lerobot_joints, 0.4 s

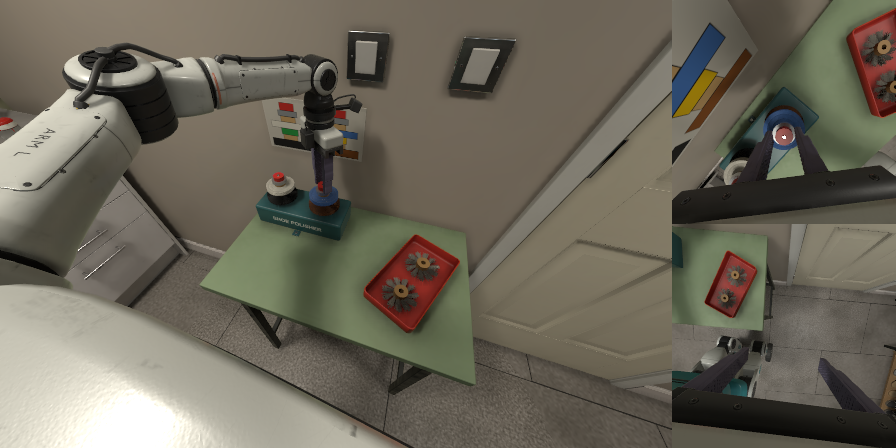R joints 142 67 -104 115 -56 112 -128, 320 -312 373, 0 0 -100, 0 -100 0, 128. L joints 100 30 -107 61 103 -84 -9, 596 253 161, 0 0 -100, -62 -79 0, 39. Torso joints 338. Base. Head 22 48. Camera 143 30 546, 62 25 -74, 38 -93 0
{"right_j1.pos": 142.1, "right_j2.pos": 67.0, "right_j3.pos": -103.9, "right_j4.pos": 115.1, "right_j5.pos": -56.2, "right_j6.pos": 112.0, "right_j7.pos": -127.7, "right_grip.pos": 100, "left_j1.pos": 100.0, "left_j2.pos": 30.1, "left_j3.pos": -106.6, "left_j4.pos": 61.1, "left_j5.pos": 103.1, "left_j6.pos": -84.3, "left_j7.pos": -9.2, "left_grip.pos": 31, "t1.pos": 338.2, "forward.pos": 0.0, "left.pos": 0.0, "turn_left.pos": 0.0, "pan.pos": 22.2, "tilt.pos": 47.6}

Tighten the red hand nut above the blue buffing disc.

{"right_j1.pos": 142.1, "right_j2.pos": 67.0, "right_j3.pos": -103.9, "right_j4.pos": 115.1, "right_j5.pos": -56.2, "right_j6.pos": 112.0, "right_j7.pos": -127.7, "right_grip.pos": 100, "left_j1.pos": 101.4, "left_j2.pos": 29.7, "left_j3.pos": -109.3, "left_j4.pos": 60.9, "left_j5.pos": 105.2, "left_j6.pos": -83.3, "left_j7.pos": 42.1, "left_grip.pos": 31, "t1.pos": 337.7, "forward.pos": -0.2, "left.pos": 0.0, "turn_left.pos": 0.0, "pan.pos": 22.2, "tilt.pos": 47.6}
